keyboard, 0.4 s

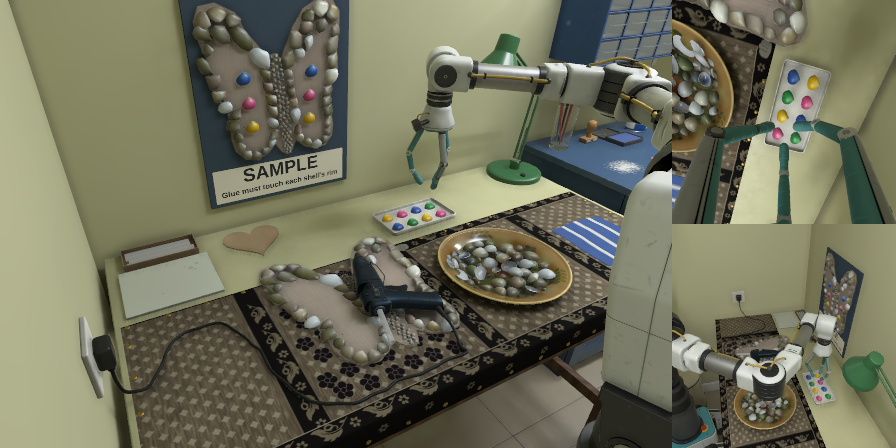R 245 529 1086, 0 100 0, -24 0 97, 32, tips 0 -23 200, 19 11 200, -19 11 200. Base. Camera 645, 0 52 85, 100 0 0

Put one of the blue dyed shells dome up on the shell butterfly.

> d5 f38 w4 q10 z2
